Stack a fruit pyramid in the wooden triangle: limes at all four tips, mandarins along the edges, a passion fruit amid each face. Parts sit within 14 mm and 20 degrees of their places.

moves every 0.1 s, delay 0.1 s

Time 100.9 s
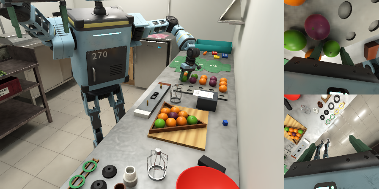C528 R427518389505600493416501446110e381501444 L580636583482598508413488452053e554543633

L500500500500500500490
L500500500500500500490
L500500500500500500490
L500500500500500500490
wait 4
L500494500
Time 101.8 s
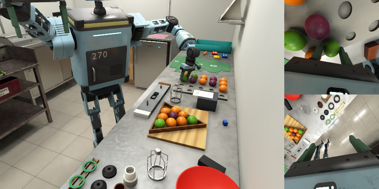C528 R427518389505600493416501446110e381501444 L580636583482598508413488452050e554543633

L500487499
L500474499
L500464498
L496460488500501499500
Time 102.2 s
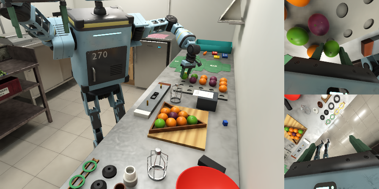C528 R427518389505600493416501446110e381501444 L580628582482598508413488452050e553542635

L490463476500502499500
L485473463499502498500
L481482455499502498500
L480485452499503498500
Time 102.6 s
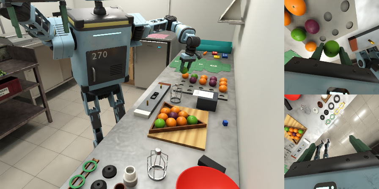C528 R427518389505600493416501446110e381501444 L575614570484598508412490454050e553541635

L480485452498503498500
L479485452498503498500
L479485452499503498500
L480485451499503498500
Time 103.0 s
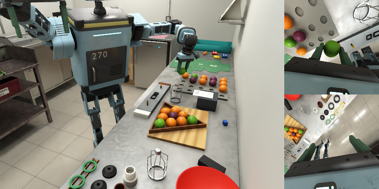C528 R427518389505600493416500446110e381501444 L566608550488599507410492458050e561547624

L480485451498502498500e519512457
L480485452498502498500
L479486452498503498500
L479489451498503498500
